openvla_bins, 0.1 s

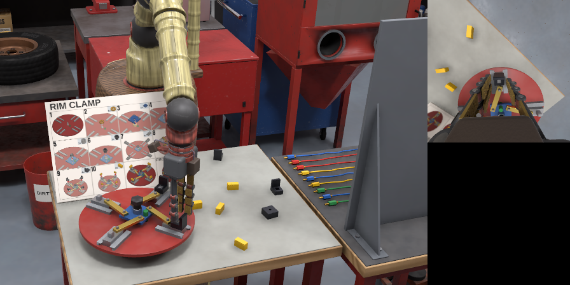R -90 178 1615, -5 88 46, -45 40 -80, 38. Base. Camera 1041, 4 -88 -47

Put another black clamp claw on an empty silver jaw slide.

135 118 131 128 132 130 84 128 128 128
